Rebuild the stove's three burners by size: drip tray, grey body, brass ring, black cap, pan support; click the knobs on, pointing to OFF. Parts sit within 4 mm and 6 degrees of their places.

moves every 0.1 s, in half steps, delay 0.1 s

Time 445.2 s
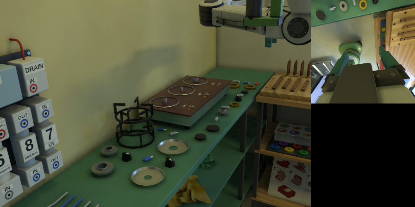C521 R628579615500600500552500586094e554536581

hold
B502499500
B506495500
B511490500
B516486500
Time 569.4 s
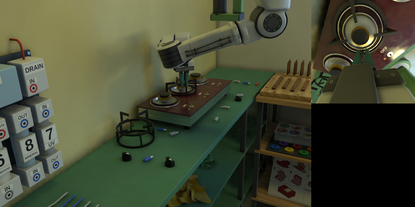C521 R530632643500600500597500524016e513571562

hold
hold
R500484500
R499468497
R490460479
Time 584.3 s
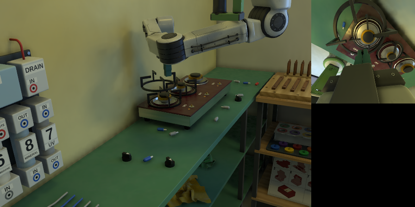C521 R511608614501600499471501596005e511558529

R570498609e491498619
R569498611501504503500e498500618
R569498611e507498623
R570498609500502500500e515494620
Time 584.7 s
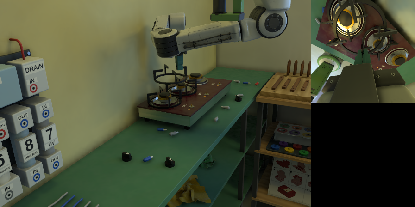C521 R526608638500600500473500596005e509559555

R568498609500504500500e524494620
R568498609e532492617
R570498609502502501500e541490615
R570496609502502501500e550490613
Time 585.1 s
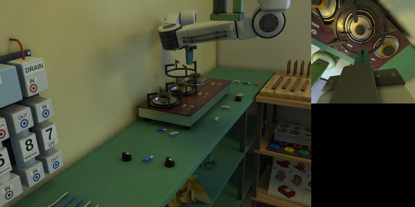C521 R541608662500600499475501597005e514558581

R570498609502504501500e558488610
R568502609e566486605
R561508600
R553516585
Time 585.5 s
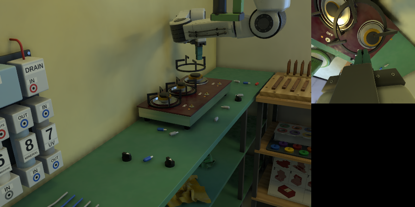C521 R556608685501600500477501597005e526555605

R533522555
R514524525
R501514507
R499504502
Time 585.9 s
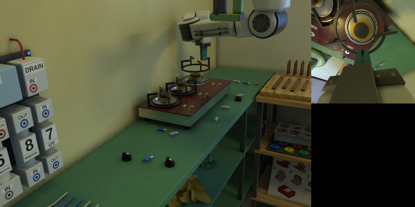C521 R563613695500600500477500597005e537557617

hold
R498498499499500502500
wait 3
R500508500
R500518500
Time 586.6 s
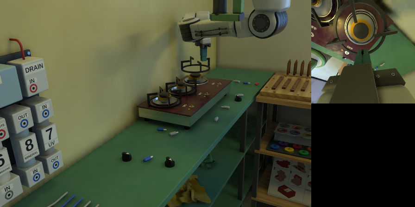C521 R562614696500600500477500597005e537557617

R500530500
R500536500
R501540498e504518500
R501540498e504516500
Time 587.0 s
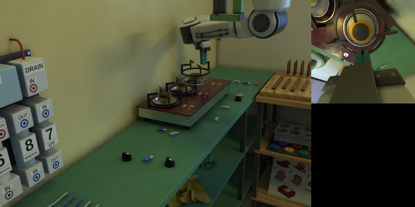C521 R562620696500600500477500597005e538560617

R500540500e506518501
R500538500e506516501
R500528500
R501520498
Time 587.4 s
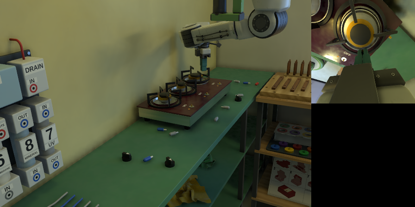C521 R562629696500600500477500597005e539564617

R501510498
hold
hold
R500498500500500500511
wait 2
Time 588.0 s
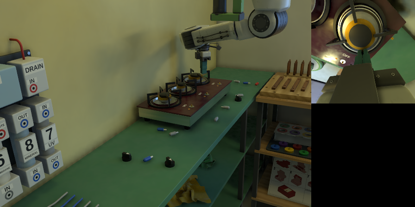C521 R562632695500600500477500597005e540566616

hold
hold
hold
R500500500
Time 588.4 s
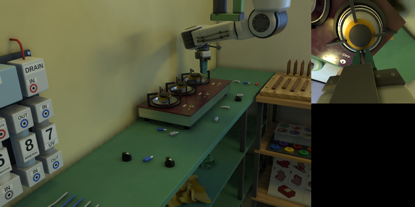C521 R562632696500600500477500597016e540566616

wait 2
R500486500
R501470498
R513460488500506500500
R530462477499516502509
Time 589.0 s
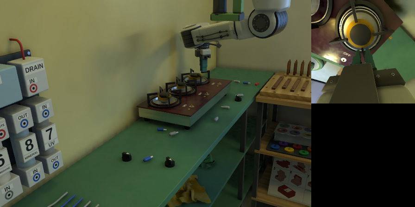C521 R563628695500600500477500597016e539564616

R545476464501534503500
R553492457500552504500e486492488
R554506456499562506500e492496494
R552512459499566506500e496500496
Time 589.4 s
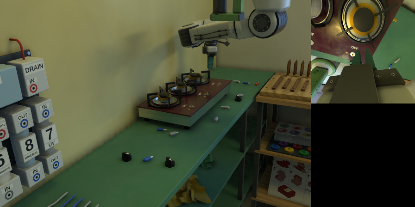C521 R571624689498600501501499600016e536563614

R547520461500568504500e495504493
R546522463502568505500e497504496
R547526465502568505500e496508494
R547528465503568504500e498510495
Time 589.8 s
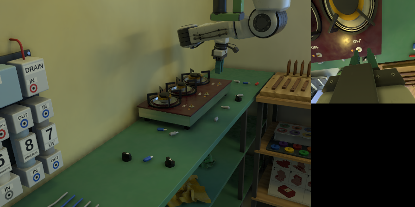C521 R583628679493600504555500584025e535563613

R548530464503568504500e498510495
R550534463504566502500e498510495
R553540462504562502500e502516496
R552546459505558503500e505518498
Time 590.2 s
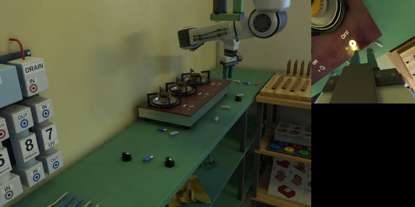C521 R593636671495599510588500547025e535565612

R554554460504544502500e511526501
R549558464502530501500e516530504
R535550475e514528503
R519534485500504500500e509520500
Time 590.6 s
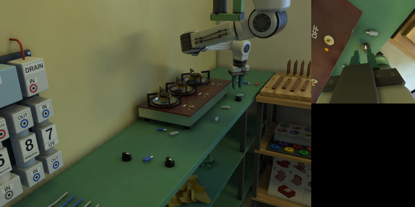C521 R604647663497599514598501518025e537570612

R508516493
hold
hold
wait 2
R499508502500498500500
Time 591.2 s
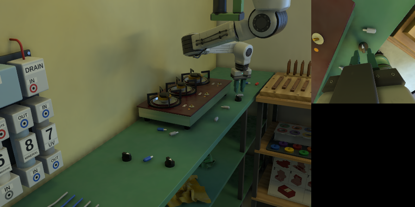C521 R606651662497599514598500518025e539573612

R499518502501496498500
R501530503501496498500
R499538506500496500500
R500536504
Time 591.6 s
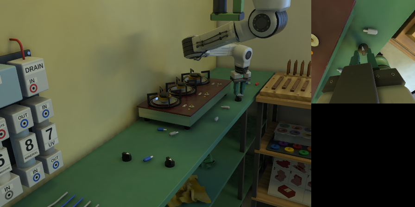C521 R606655663497599514598500520025e539576611

R499526502500500500475
R499512502
R499506502
hold
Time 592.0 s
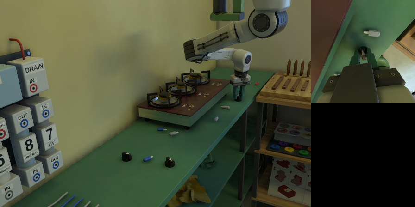C521 R605660663497599514598500521025e541579611

hold
hold
hold
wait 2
R500486500e497486505
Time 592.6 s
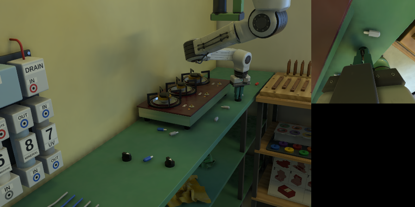C521 R605661663497599514598500521010e541579611

R500470500
R494444504500498500500
R483424507500492500500
R472410511500480500500e478454500
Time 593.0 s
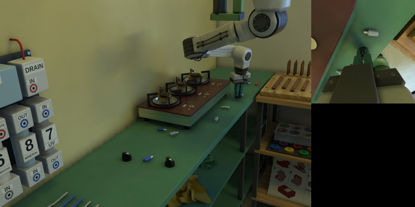C521 R605654664497599514598500522010e539575612

R463408515500468500500e479450501
R457422519500454500500e483460498
R453440521500444500500
R451458522499440502500
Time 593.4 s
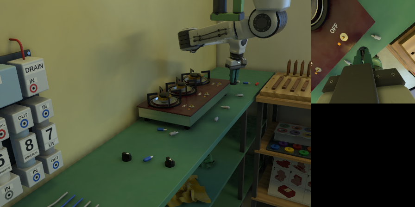C521 R597636667494599513590499543010e534566611

R448472523499438502500
R451494522500444500500e496500496
R454512519500456500500e496506494
R465518516500474500500e496508494
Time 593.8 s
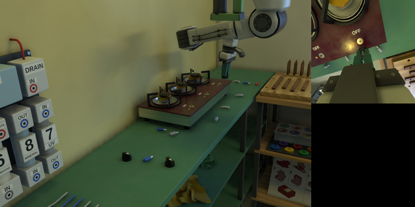C521 R587630672489599509563500578010e533565610

R476516512500488500500
R487510504
hold
hold
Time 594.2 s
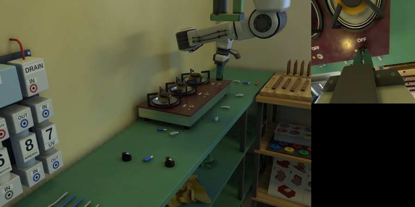C521 R581633674488599507552500585010e533566609

hold
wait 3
R502510501
R504522502
R502528501
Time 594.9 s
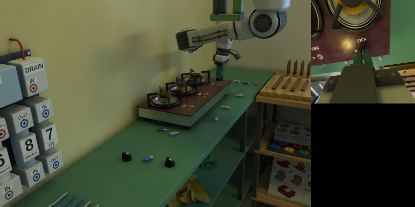C521 R581634674488599507552500585010e533567609

R500524500
R500514500
hold
R500502500
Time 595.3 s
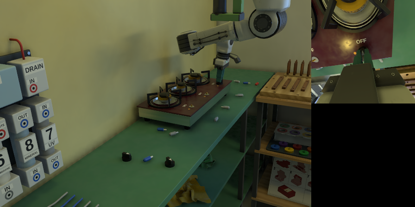C521 R581639674488599507552500585010e534569609

hold
R500504500
R500518500
R500530500
R500532500
R498530499
R498518499
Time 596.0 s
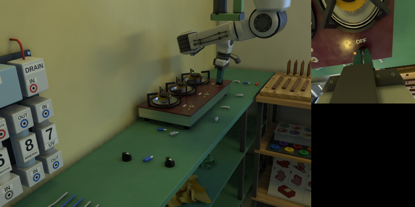C521 R581639674488599507552500585010e534570609

R498508499e498498499
R500500500
R500496500
hold
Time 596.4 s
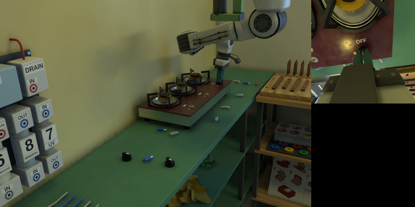C521 R581639674488599507552500585010e534569609

hold
R500496500500500500510
hold
hold
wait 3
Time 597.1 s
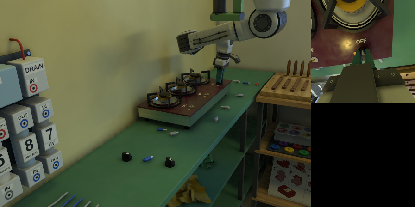C521 R581638674488599507552500585020e533569609

R500500500
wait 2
R501486498
R500470496
R491462482
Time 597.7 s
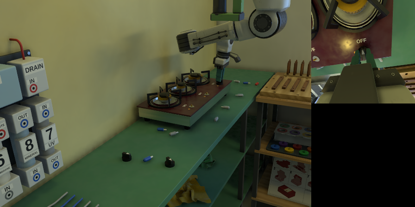C521 R581636674488599507552500585020e533569609

R480466461500502500504
R466478429500504500500e451486442
R455492403498506499500e440490416
R449502389499506497500e438494397
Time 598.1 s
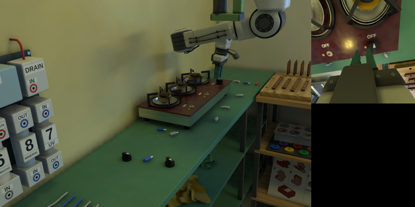C521 R576630663488599508554500584020e527565602

R447508383499508497500
R447510383496510498500
R447510383496512498500e460494375
R447510383496512498500e465484366
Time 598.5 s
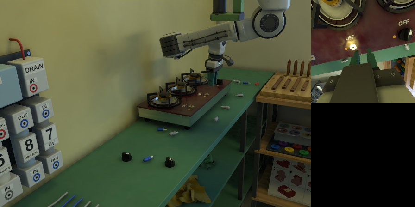C521 R564632638491599508560499580024e514565578

R447510383497512496500e478482361
R448510386496514496500e489480358
R446510385495514497500e500470359
R446510385496514498500e511462358
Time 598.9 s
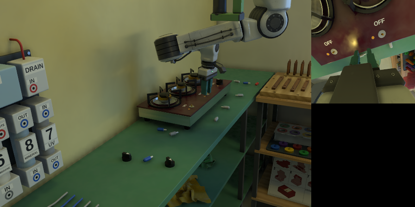C521 R553634613494600507567499574024e509561547

R448510386496514498500e525466353
R449510384496514498500e548490347
R448510386496514498500e571514343
R446512385497514496500e585510350
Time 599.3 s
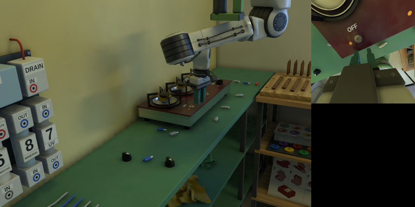C521 R542636592495600505574500567024e515556515

R446510385497514496500e595506366
R447512383496514498500e602510383
R448512386496514498500e593494406
R448514386496514498500
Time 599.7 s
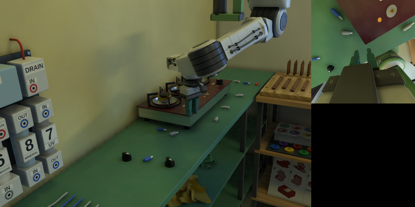C521 R531639567498600504580499559024e535558485

R446514385496512498500
R447516383496512500500
R446516385497510501500
R448520386498510499500
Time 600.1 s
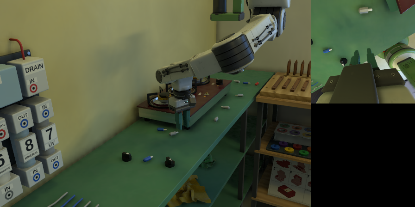C521 R518643539500600501586500551024e551552471

R448522386498508499500e538486479
R451526397
R458528411
R471524438
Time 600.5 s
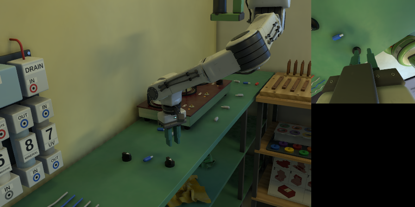C521 R507648515500600501588499547024e560550466

R482518464
R492510485
hold
hold
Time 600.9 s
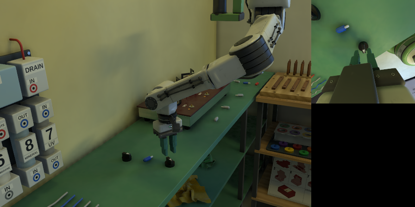C521 R504651508500600501588499547024e562553465

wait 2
R502506501500502500500
R502516501
R502532501
R500540500
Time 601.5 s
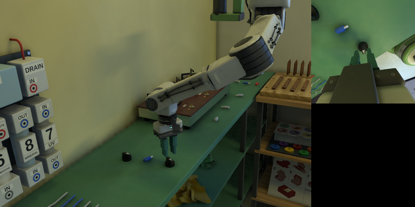C521 R504653509500600501589500546024e562554465

R500536500
R500524500497500501475
R500512500
R499504502500500500500
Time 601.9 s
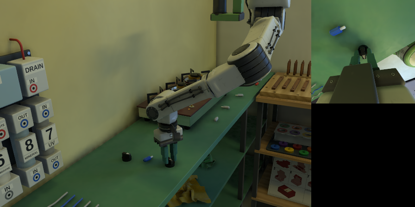C521 R504660508500600500589500546024e561559467

R500502500
hold
hold
hold
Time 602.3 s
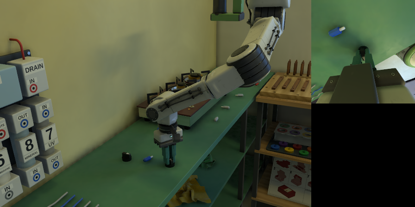C521 R504661509500600500589500546011e561560467

hold
hold
R502484501e499484497
R503470504500502500500e500476496
R509460522500508500500e495470497
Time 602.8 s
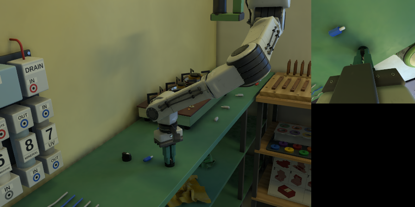C521 R504660509500600500589500546010e561559467

R515456546500516500500
R521460565500532500500
R526466573500548500500
R526474576501558498500
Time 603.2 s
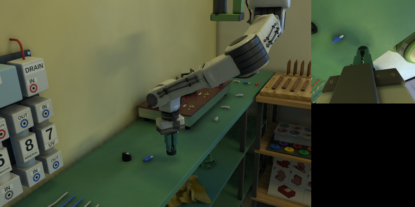C521 R507651517500600500594500534010e558552467

R525476571501562498500e461478520
R524478568500564500500e469494518
R523478565500566500500e473508518
R522480563500566500500e478522516
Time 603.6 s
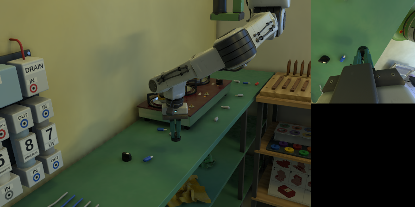C521 R512646533500600500599500489010e551549471

R520478562500568500500e478522516
R521478560501568498500e477524520
R521480560501568498500e470516523
R519480559500568500500e472524524
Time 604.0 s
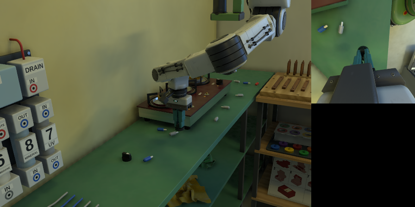C521 R517641546500600500581500442010e546554475

R519478559500568500500e470524528
R521478560500568500500e461508532
R521478560500568500500e462514535
R521480560500566500500e461516541
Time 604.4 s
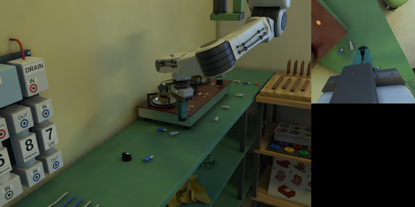C521 R521637559500600500542500409010e539557481

R522480563500566500500
R523478565500566500500
R524478568501564498500
R524482573503562499500
